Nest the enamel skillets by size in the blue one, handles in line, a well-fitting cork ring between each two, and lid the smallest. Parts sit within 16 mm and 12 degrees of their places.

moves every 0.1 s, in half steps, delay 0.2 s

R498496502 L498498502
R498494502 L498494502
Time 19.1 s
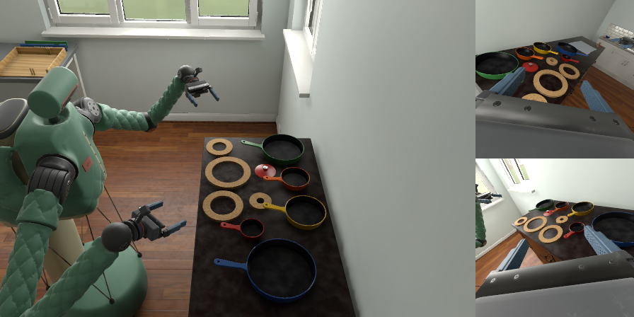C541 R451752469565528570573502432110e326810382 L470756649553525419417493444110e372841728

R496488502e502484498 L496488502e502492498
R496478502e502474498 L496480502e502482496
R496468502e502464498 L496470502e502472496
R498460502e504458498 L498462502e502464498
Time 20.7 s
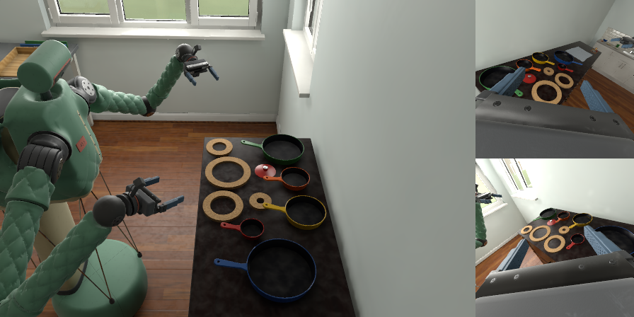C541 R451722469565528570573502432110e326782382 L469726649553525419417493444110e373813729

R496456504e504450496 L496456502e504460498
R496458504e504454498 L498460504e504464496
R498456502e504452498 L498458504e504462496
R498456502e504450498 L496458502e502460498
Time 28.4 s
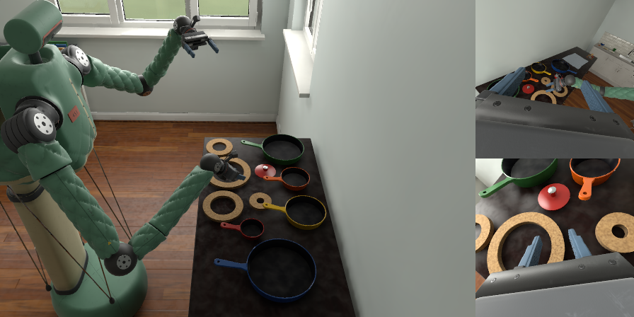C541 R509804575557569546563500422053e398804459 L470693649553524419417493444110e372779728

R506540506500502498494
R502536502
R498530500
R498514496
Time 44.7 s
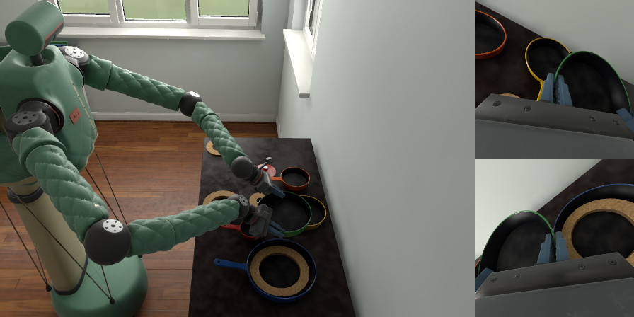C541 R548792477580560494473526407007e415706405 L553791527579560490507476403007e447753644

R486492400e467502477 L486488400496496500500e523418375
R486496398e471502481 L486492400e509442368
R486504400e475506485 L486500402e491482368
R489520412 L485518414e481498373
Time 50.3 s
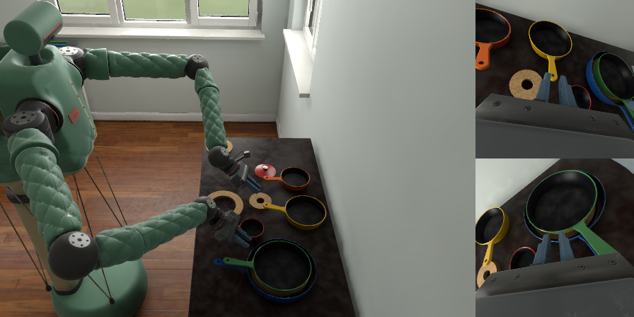C541 R515795474574565482466514407018e401705395 L527788537575562477483485403017e453714666

R443502582494502504500 L460482598506516498500e463468591
R443500582494502504500 L460482598508516500500e459468590
R445500582494504504500 L459478596508514500500e457466584
R447502582496504504500 L457482596506514500500e451470584
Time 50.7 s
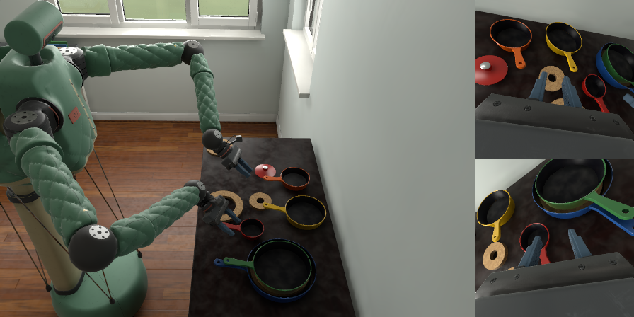C541 R505796490571567478463509408053e410707402 L520785555574562473473490404030e445707688

R443504584496504504500 L460480598506514500500e447470584
R445508582494504504500 L460482598506514500500e443468578
R447518580494504504500 L460480598506514500500e439464576
R458528562496502502500 L463484585506512500500e444468564
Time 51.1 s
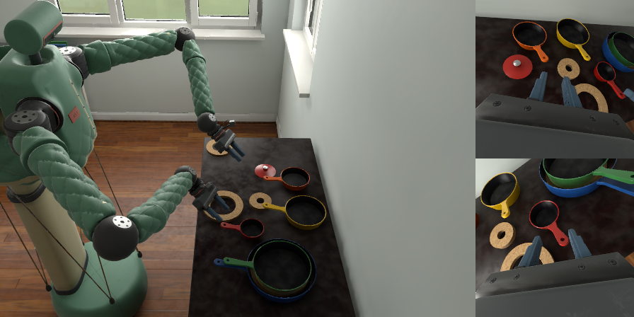C541 R491797509568568474460504408053e422710412 L510781579570563467461495408030e433699709

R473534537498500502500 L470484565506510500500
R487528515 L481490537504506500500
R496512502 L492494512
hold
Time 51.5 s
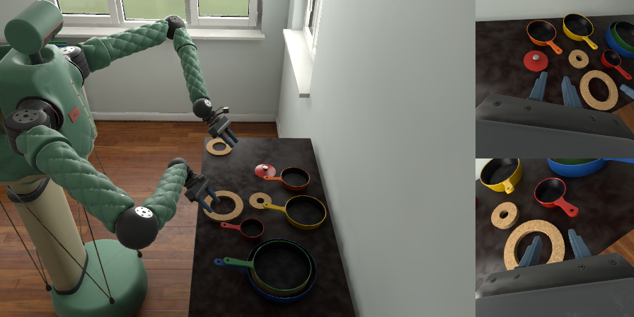C541 R483802522567568470459501409053e432716424 L503777596568564464454499411030e420692724

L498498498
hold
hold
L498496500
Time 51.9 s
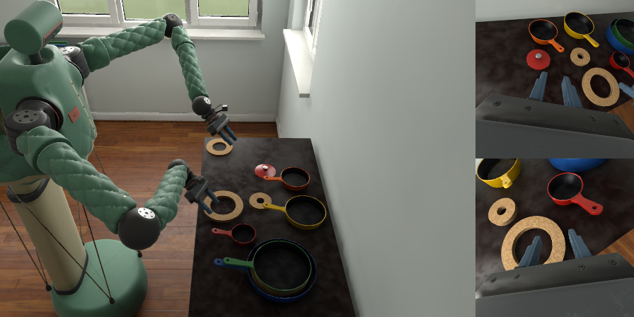C541 R482805524566569470459500409053e433718425 L502777599567564463452500412030e418692726

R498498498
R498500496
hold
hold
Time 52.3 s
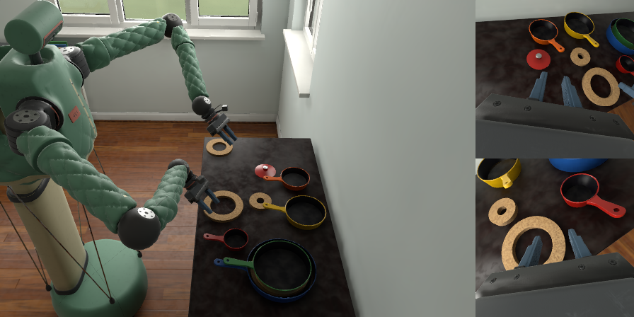C541 R482805524566569470459500409053e432718424 L502777600567564463452500412030e418692726

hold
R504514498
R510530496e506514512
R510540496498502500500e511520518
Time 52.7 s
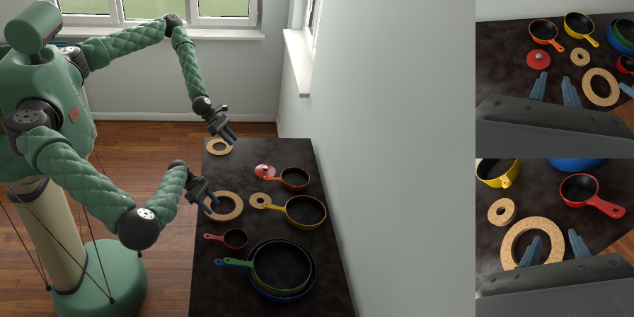C541 R482805523566569470459500409053e432718424 L502777599567564464452500412030e418692726

R506540496498502500494e509522516
R502536498500500500500e504522510
R500526498e504516510
R498516500
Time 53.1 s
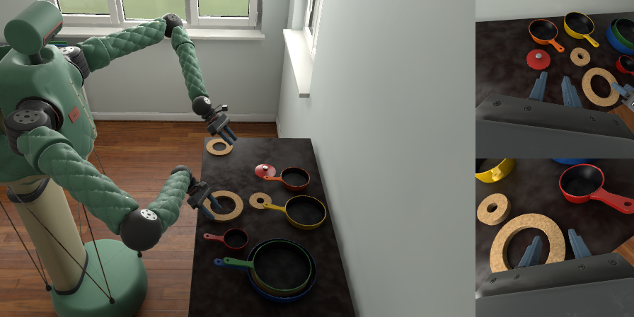C541 R485813522566569469458499409053e433721426 L502777600567564464452500412030e418692726

hold
hold
R496498500500500500460
R498498500500500500460
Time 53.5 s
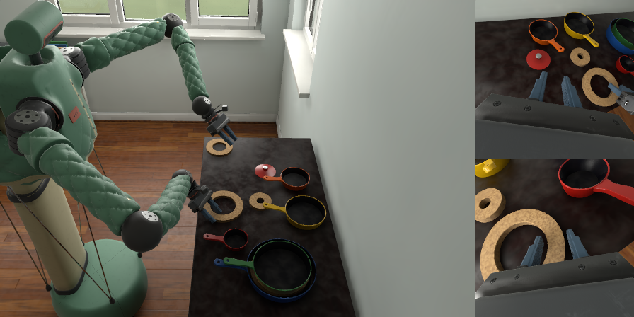C541 R485817522566569470458500409047e433723427 L502777599567564464452500412030e418692726

R498498500500500500490
R498498500500500500490
R498498498500500500490
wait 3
R498498500
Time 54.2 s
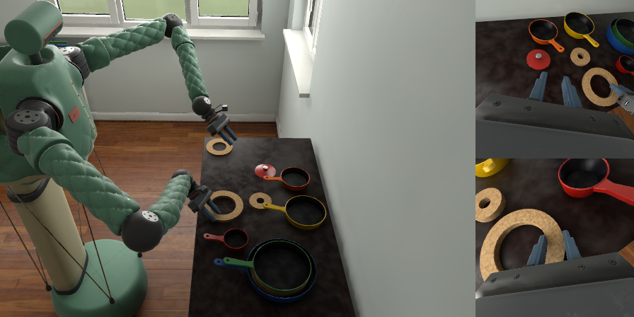C541 R485817522566569469458500409031e433723427 L502777600567564463452500412030e418692726

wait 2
R500474498
R504450492
R517438471e485464473
R534442447e474456459
R547452428e466458453
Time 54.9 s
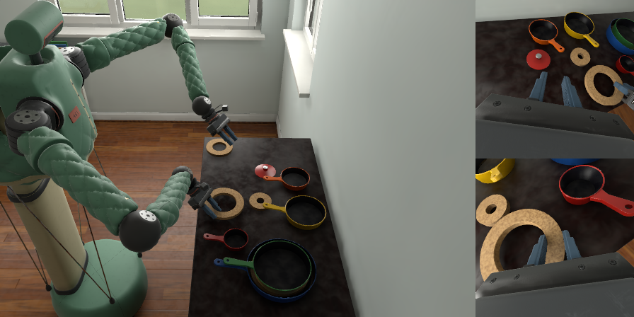C541 R486811521566569469458499409031e432721425 L502777599567564463452500412030e418692726

R553466420e464466455
R555476418e464474459
R557482416e465482463
R559484414e467484467
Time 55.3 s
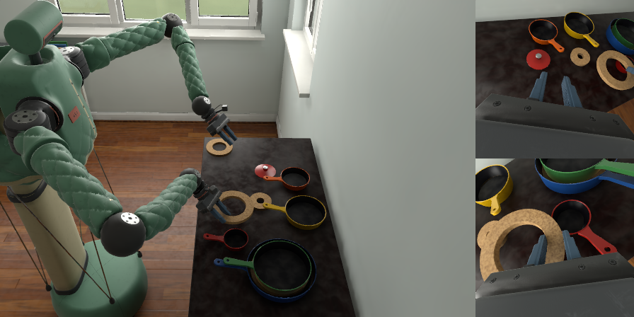C541 R497802505566569469458499409031e425712415 L502777599567564464452500412030e418692726

R557484418e473488475
R557482416e473486475
R555482418e479490483
R557482416e484490487
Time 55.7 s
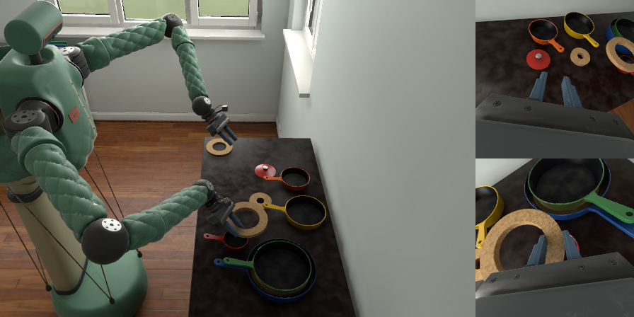C541 R508800488566569469458499409031e416707406 L502777599567564464452500412030e418692726

R555486418e490494492
R555484420e494492494
R557482418e496492496
R555484420e500498500
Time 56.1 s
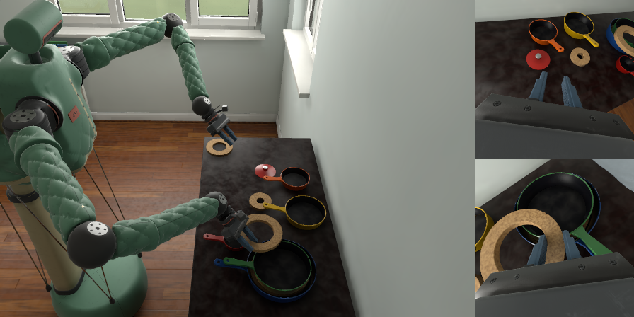C541 R523797467566569469458499409031e409704401 L502777599567564464452500412030e418692726

R555484418e508496506
R551498424
R546508434
R529520459
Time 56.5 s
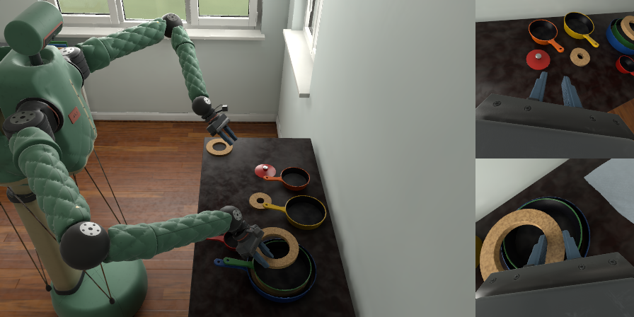C541 R536795449566569469458500409031e406702398 L502777599567564464452500412030e418692726

R511524482
R502514496
hold
hold
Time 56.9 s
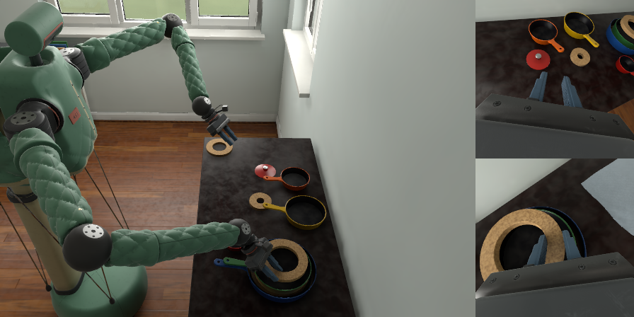C541 R542800440566569469458500409031e407704399 L502777599567564464452500412030e418692726

hold
hold
hold
hold
R498496504
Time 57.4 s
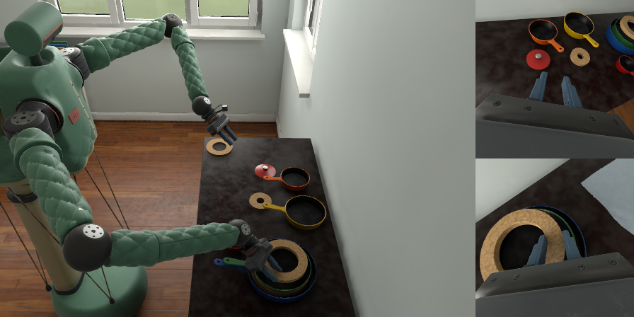C541 R541800440566569469458500409031e407705399 L502777599567564464452500412030e418692726

hold
hold
hold
R498516502
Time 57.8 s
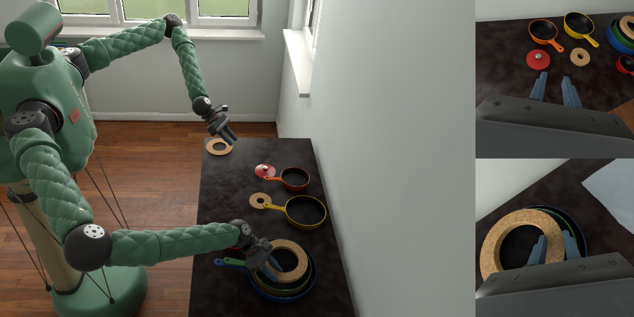C541 R542800441566569469458500409031e407705399 L502777599567564464452500412030e418692726

R498534502500502500500
R498540502
R498536502
R496528504e523516519
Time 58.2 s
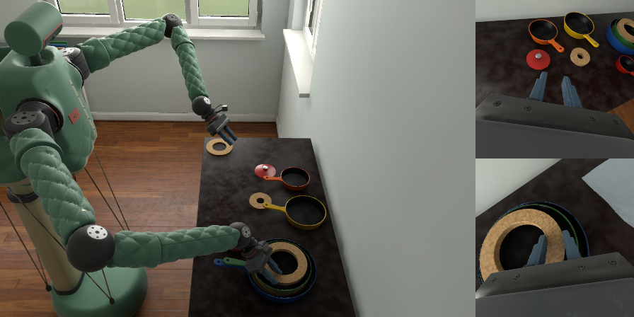C541 R542805441565569469457499410031e408707400 L502777599567564464452500412030e418692726

R496520504e523512519
R496506502
hold
R498498500
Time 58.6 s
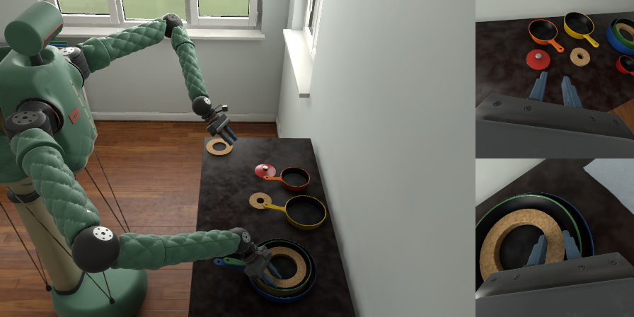C541 R542812441565569469457500410031e410710402 L502777599567564464452500412030e418692726

hold
R498498500500500500510
R498498502500500500507
hold
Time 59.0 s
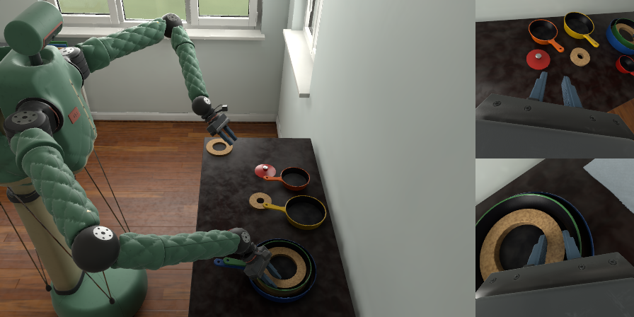C541 R542812441565569469457499410031e410710402 L502777599567564464452500412030e418692726

R498496500
R498490502 L500498500
R498470502 L522504487496496500500
R498450504 L549510470494492500500e546526452
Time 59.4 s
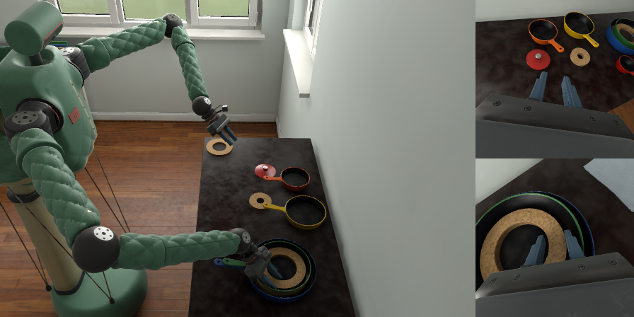C541 R542812441565569469457499410038e410710402 L502777599567564464452500412030e418692726

R502440512502500498500e508480506 L572518455494488500500e563526430
R509442530504500498500 L582520447492484500500e567532423
R522456557504500496500 L586518445490484500500e565538420
R531476585506500494500e535506531 L588522445490484500500e563544416
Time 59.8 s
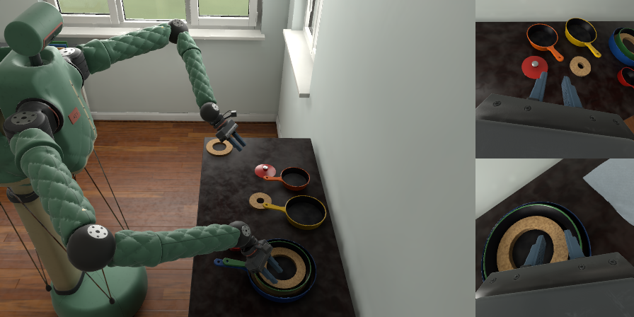C541 R542802443566569470457501410038e409707400 L515780591569563466459496409030e426696718

R538486599508502492500e566516556 L590520445490484500500e557544412
R538492599508502492492e568516562 L586520447490484500500e555544408
R536494601508500490500e566518566 L588518445490484500500e555540402
R533496595508500492500e560524562 L586520445492484500500e548544398
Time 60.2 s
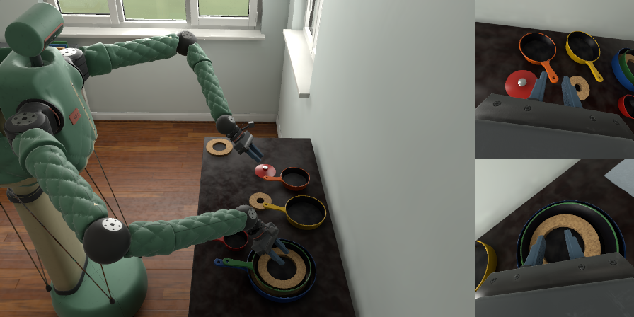C541 R550798461569567473457507410038e416707406 L535785579573562470470489405030e438704702

R536492597508502492500e563526570 L586518443492484500500e544548396
R536494597508502492500e563526574 L588520443490484500500e542548388
R536496599508500490500e561528576 L590522443490484500500e540546378
R535498595508500492500e555530576 L586522447490484500500e534546379
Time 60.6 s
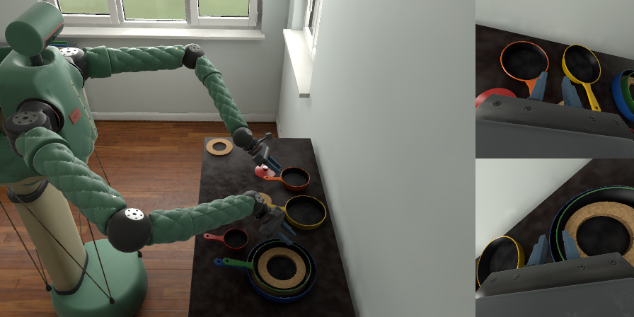C541 R558798478572564476457515411030e428709418 L552790568575561474480483403030e447711683

R536506595508500492500e555536580 L582528447492484500500e525554373
R531514589508500492500e549540580 L576534451492484498500e519558371
R520526561506500494500e536540567 L553542466494490498500e510556394
R509530530 L525540485496494498500e503548424
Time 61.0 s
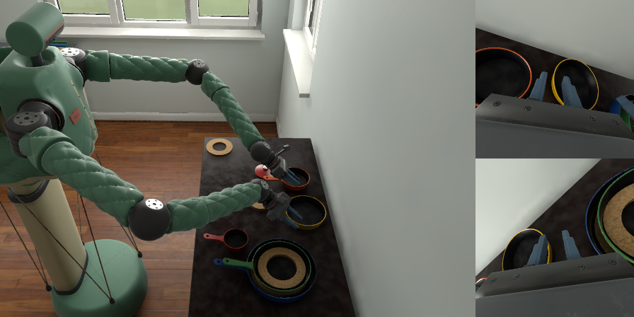C541 R566799499576561479458523412030e438714431 L572796555577560479492476403030e454719660

R500518512 L506522496e500534452
L498504500
R496494502
hold
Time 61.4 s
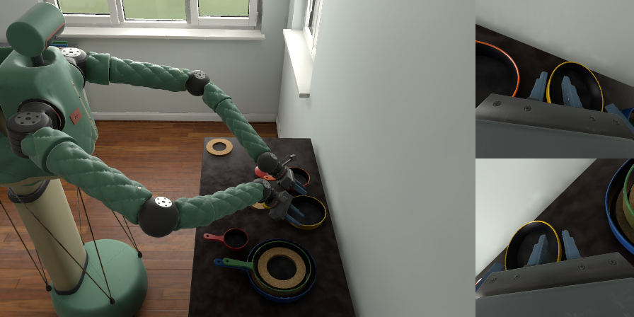C541 R570805508578560480458526413030e442719438 L580805549578559481497473404030e455727648

R498498502
hold
R498498502
R498498502 L496498504
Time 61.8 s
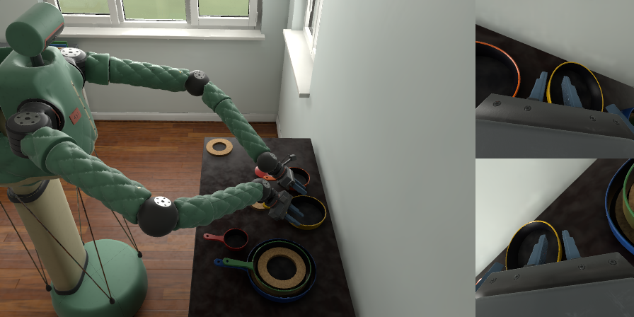C541 R570805508578560481458526413030e442719438 L580805550578559481497473404030e455727648

hold
hold
L496498502
hold
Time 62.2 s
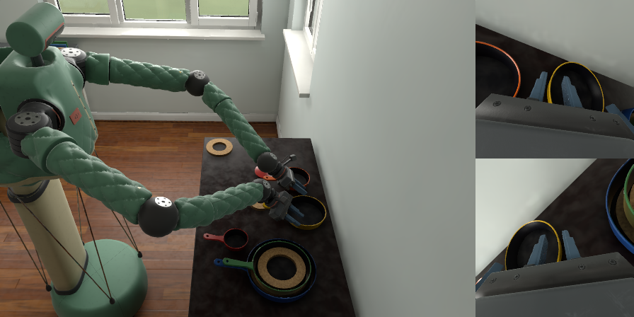C541 R570805508578560481458526413030e442719439 L580805550578559481497473404030e455727648

R504508500 L502508500
R514526495 L512528500
R516540497500500500489 L514542495502500502489
R510544506 L506542494
R502530510e515530539 L498530492
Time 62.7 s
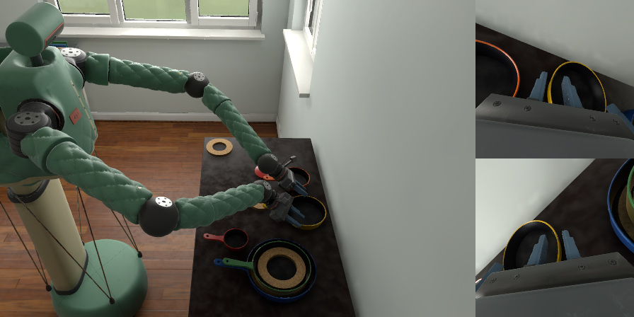C541 R572808508578560480458526413030e443721440 L582808549578559481497473404030e454730645

R496510506e513516530 L494512500
hold
hold
R498494502500500500481 L496496502500500500481
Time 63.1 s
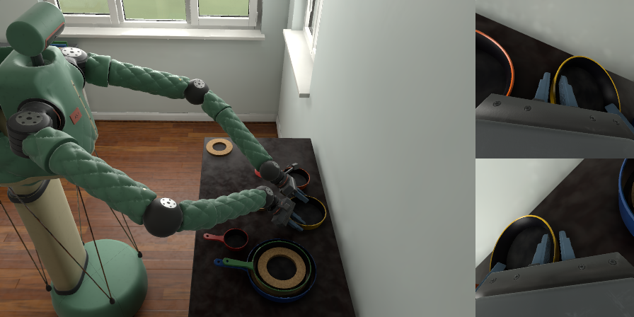C541 R574815508578560481458526413019e444725443 L583815548578560482497474403019e454734641

hold
hold
hold
hold
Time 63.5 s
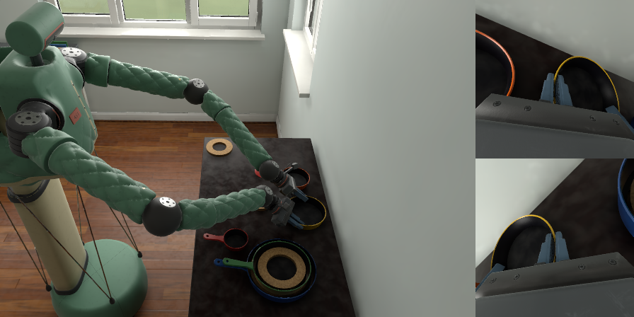C541 R573815509578560480458526413006e444725444 L583815548578560482497475403006e454734640

hold
R498474496 L496474500
R494448488 L492448492e506482488
R483428465 L479428467e509472478
R470422437 L464424441e509476464
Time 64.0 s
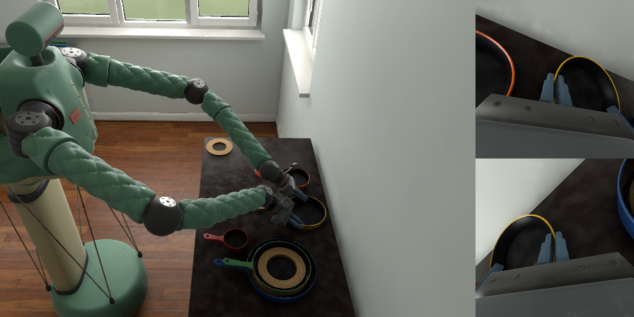C541 R573814508577560480458525412006e444724443 L583814548578560483497475403006e454733640

R461434417502500498500e464470439 L455436420496498498500e506488444
R459450407502500498500e458478440 L453454412e504498434
R458464403e454486440 L455466408e501506426
R461470405502500500500e452490442 L457472408496500500500e499510422
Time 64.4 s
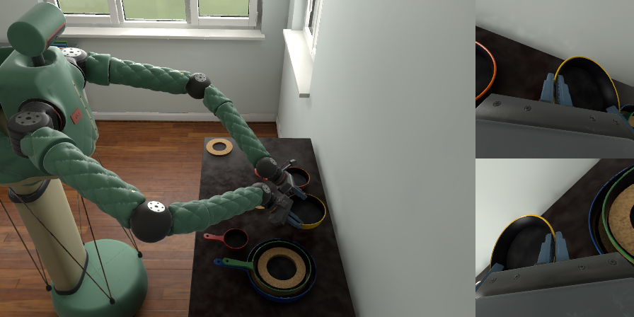C541 R568801496578560481459525412006e437715429 L577801536579560483498475403006e456725638

R461472405e448490444 L455474410e497510422
R457470406502500498500e446490444 L453472410496498500500e495508416
R455466404502500498500e444486446 L449470406
R454468404e442492450 L449470408
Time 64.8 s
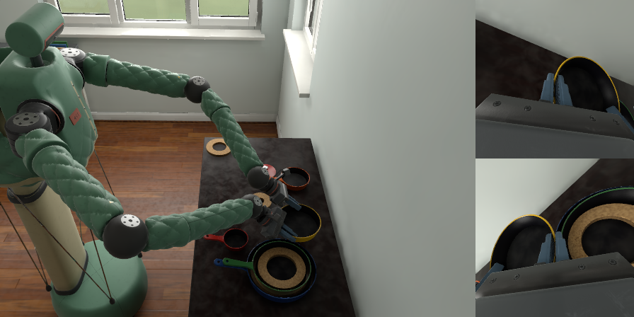C541 R559795475578560482461525412006e423711413 L568795515579559484499475403006e456723626

R454474402502500498500e442500454 L449476406498498500500
R456482402e442498458 L451484406
R459504409e453506468 L455506412
R467518425502502498500e473514483 L463522427496500502500
